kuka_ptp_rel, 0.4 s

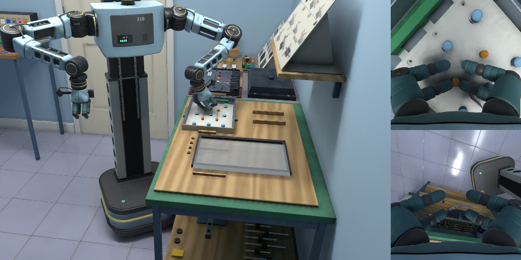R joints 84 76 -101 125 -102 77 65, 372 -290 110, -1 -1 -100, -97 26 0, 28, tips 19 -22 109, 19 22 109, -19 23 109, -19 -23 109. L joints 58 64 -97 124 -127 94 82, 300 310 23, -11 40 -91, 97 25 0, 15, tips 19 16 109, 19 -16 109, -19 -12 106, -19 12 106. Torso joints 735. Base. Camera 1775 -389 777, -81 35 -47, 38 92 2

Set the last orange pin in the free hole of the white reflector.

R: GRIP(28.6)
L: PTP_REL {A1 0.30, A2 1.09, A3 0.50, A4 0.93, A5 0.53, A6 -0.22, A7 0.02}
L: SET_middle({middle_x 0.0, middle_y -2.5, middle_z 2.5})
L: SET_ring({ring_x 0.0, ring_y 3.0, ring_z 3.0})
